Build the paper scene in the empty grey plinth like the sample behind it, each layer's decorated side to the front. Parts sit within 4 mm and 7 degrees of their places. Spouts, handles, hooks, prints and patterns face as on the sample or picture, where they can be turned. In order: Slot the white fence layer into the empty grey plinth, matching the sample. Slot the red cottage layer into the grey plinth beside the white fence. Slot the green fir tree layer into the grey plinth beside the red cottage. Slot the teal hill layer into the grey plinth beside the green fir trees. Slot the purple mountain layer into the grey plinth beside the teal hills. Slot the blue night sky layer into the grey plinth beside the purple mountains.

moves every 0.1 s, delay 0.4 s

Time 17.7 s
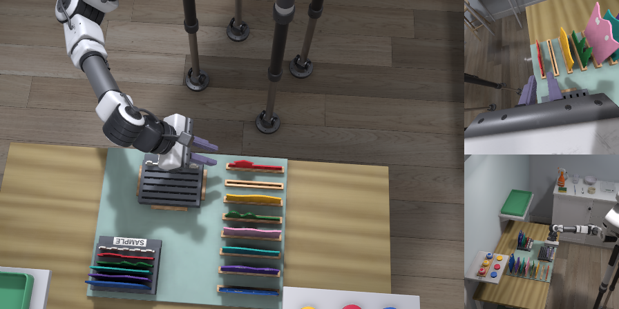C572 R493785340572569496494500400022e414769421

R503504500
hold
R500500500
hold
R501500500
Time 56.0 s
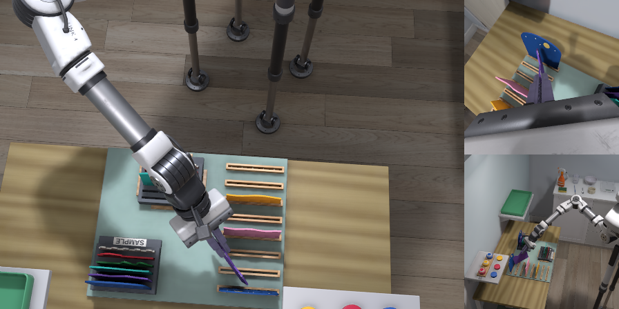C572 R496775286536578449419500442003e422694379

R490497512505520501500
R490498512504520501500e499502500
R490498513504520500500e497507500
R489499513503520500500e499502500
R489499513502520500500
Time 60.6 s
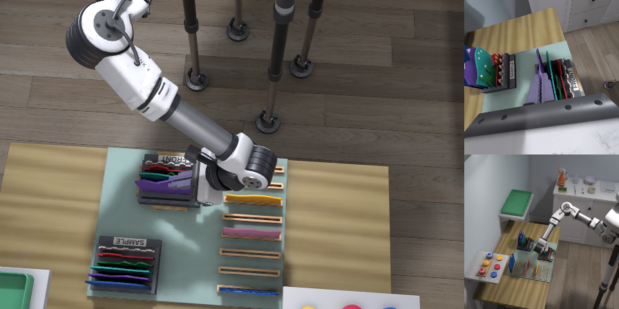C572 R468780323425566505506499600003e446695362

R502505502499500502500
R502505502499500502510
R501503501500500501504
hold
R500500500500500500500
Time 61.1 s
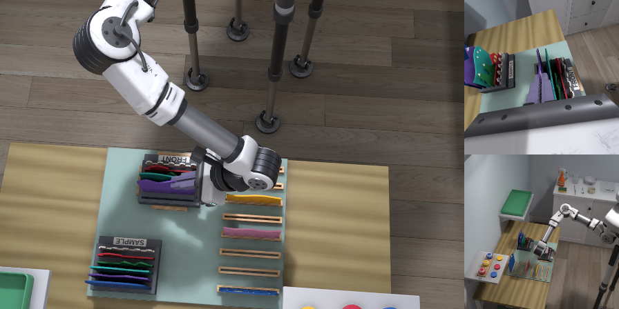C572 R469782323422562505506500600003e449697360

hold
hold
hold
hold
hold
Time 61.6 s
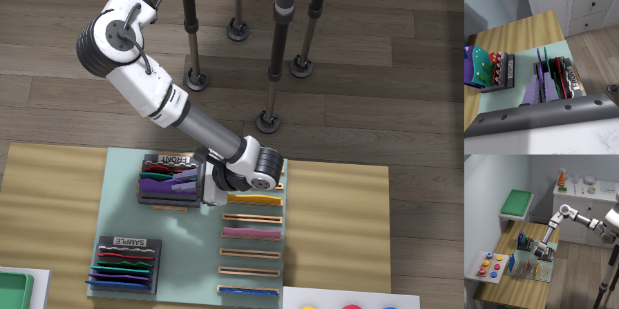C572 R469783323421561504506501600007e450698359

R500500500500500500506
hold
hold
hold
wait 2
R502496500500500500532
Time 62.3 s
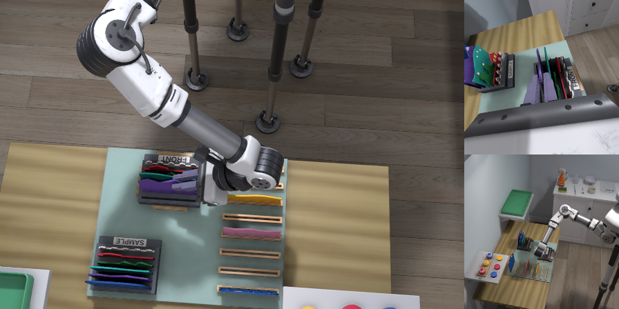C572 R469783323421561504506501600009e450698359

R505491500
R506489499500498500500
R506490499500495500500
R506491498500489499500
R507492497500484499500
R507493496501481498500
R508494495501480497500
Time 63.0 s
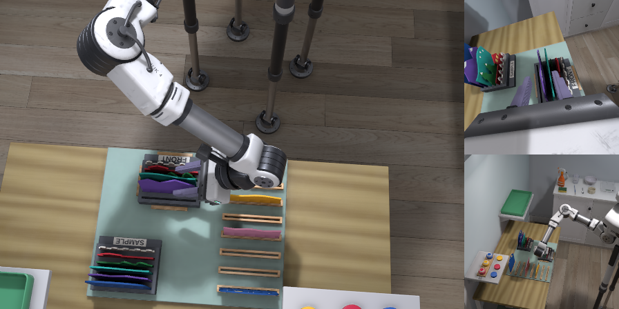C572 R471780323421561504505501600041e451696360

R508495494501480496500
R508495492501480495500
R507496490502480495500e479498511
R506497489503480495500e477503511
R506499488503481495500e475504512
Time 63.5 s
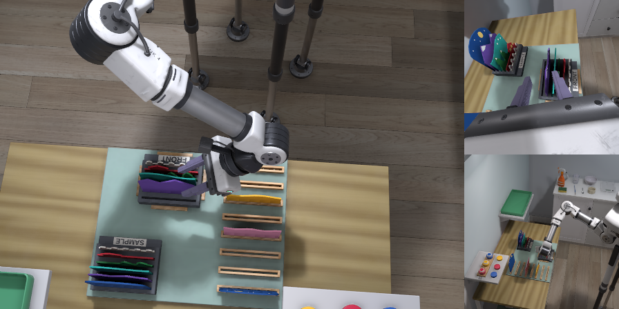C572 R474776322425563483478500597041e449689362

R506498487503481495500e474508513
R505499486504481495500e475507514
R504499485504481495500
R504499484504481495500
R504499484505481496500
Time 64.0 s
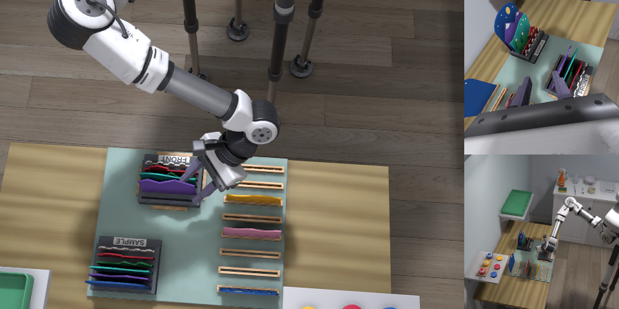C572 R478774317441571461445500583041e439687368

R504500483505480496500
R504500483505480497500
R503500483504480498500
R503499483503480498500
R504500483503480498500
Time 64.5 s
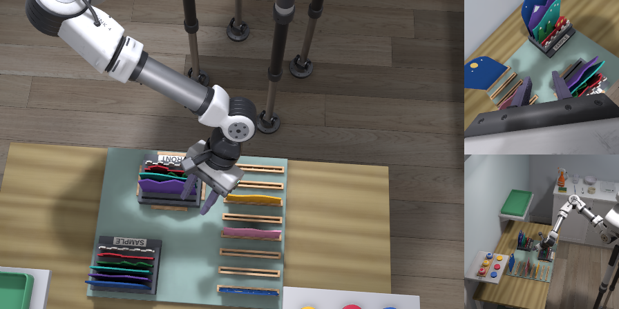C572 R480774309463579451420500560041e429689375

R504500483503480499500
R504500484502480500500e496499504
R504499484500480500500
R503499484499480500500
R504499484498479500500
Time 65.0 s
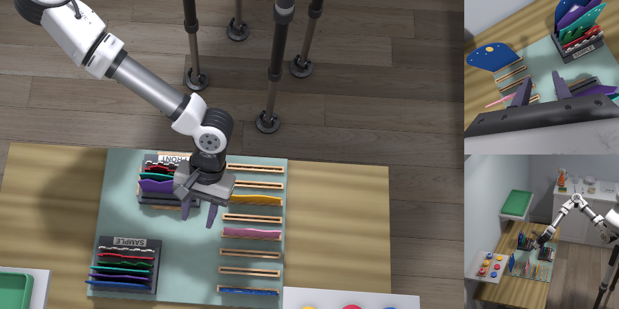C572 R482774300485584447404501528041e424689379

R504499484497479500500
R505499484497480499500
R505499485496480499500
R504499485495480499500
R504499486495480498500
